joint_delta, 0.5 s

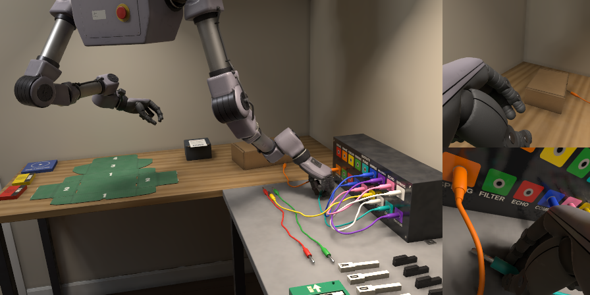R joints -10 16 61 -30 -51 111, 299 -516 15, 9 -2 -100, 5 -100 2, 10, tips 15 33 125, 21 59 126, 5 58 125, -11 40 66, -27 37 59. L joints -43 5 135 52 -46 -11, 258 130 253, 11 -66 -75, -97 8 -21, 22, tips 15 -28 124, 22 -65 125, 5 -66 125, -11 -40 66, -27 -38 59. Torso joints 685. Base. Camera -1009 -811 596, 85 44 -29, 44 -89 -6

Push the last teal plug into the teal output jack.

R500499496499503502490t505536483i498480491m500484492r500500497l500500497 L500500501500500501501t500500501i500500500m500499499r500500500l500500500 B500500500
